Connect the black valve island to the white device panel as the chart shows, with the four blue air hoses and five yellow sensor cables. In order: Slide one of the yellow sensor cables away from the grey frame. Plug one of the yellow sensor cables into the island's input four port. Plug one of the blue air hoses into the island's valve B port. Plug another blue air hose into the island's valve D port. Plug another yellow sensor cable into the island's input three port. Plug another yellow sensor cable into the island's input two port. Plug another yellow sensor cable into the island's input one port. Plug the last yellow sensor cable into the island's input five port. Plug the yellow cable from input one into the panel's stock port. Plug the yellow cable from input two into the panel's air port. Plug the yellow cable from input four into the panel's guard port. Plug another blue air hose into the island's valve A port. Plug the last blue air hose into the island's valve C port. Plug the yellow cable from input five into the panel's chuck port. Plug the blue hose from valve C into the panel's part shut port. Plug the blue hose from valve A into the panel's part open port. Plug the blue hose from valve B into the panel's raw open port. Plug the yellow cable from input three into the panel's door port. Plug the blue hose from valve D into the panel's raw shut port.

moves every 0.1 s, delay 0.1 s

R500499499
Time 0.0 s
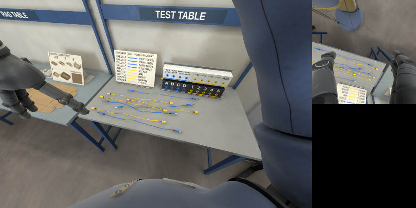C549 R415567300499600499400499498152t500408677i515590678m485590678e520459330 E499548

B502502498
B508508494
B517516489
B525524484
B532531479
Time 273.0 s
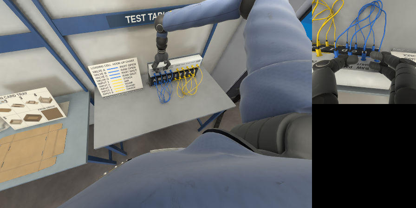C558 R511654434502600504405504469027t500475659i515524660m485524660e596530381 E483557

hold
hold
hold
hold
R502488490501500500500t500491500i500509500m500509500
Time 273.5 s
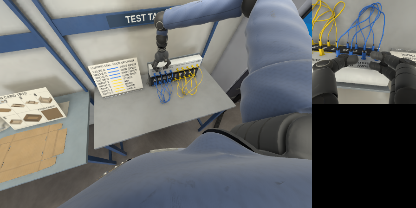C558 R511652433503600504405504469027t500475659i515524660m485524660e597528381 E483557

R506478483503500501500t500487505i500517510m500517510
R514472479506500502500t500482514i500522517m500522517e533487485
R523471480509500504500t500480516i500518515m500517515e545488478
R529474483511500505500t500486512i500511509m500511509
R534478487513500505500
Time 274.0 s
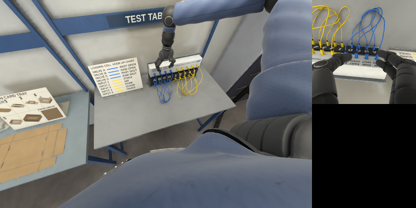C558 R519640426498599515405503469073t500452674i515548676m485548676e611522374 E483557

R535481491514500506500m500502501
R536485493514500506500
R537486495514500506500e557513457
R537487496514500505500e556518454
R537486496513500505500e554523451
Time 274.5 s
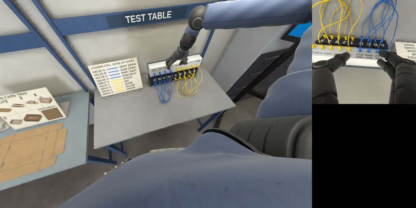C558 R538631423488591541405501470080t500448677i515551678m485551678e643525354 E483557

R537487496511501505500e550523449
R532488497509501504500
R526491497506500502500
R518493498503500501500
R511494499
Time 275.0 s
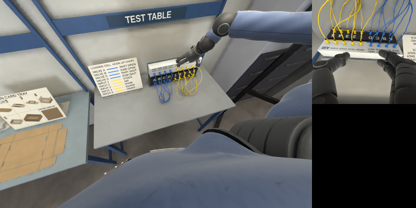C558 R556625423483582555404500471080t500448677i515551678m485551678e665536331 E483557

R506496499
hold
R501498498
R500498498
hold
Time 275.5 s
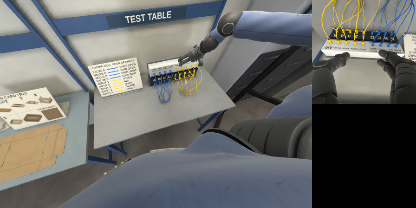C558 R559624423483582555404500471080t500448677i515551678m485551678e668537327 E483557

hold
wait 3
R498498498
hold
hold
hold
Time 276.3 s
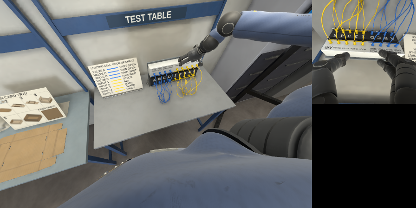C558 R559624423483582555404500471080t500448677i515551678m485551678e668537327 E483557

hold
hold
hold
hold
hold
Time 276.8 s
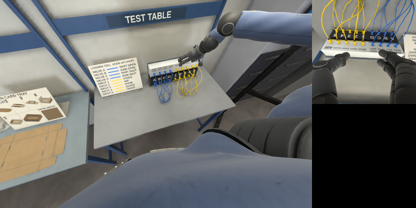C558 R559624423483582555404500471080t500448677i515551678m485551678e668537327 E483557

hold
hold
hold
hold
hold
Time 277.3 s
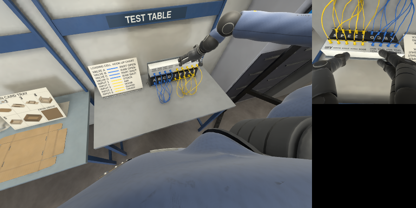C558 R559624423483582555404500471080t500448677i515551678m485551678e668537327 E483557

done
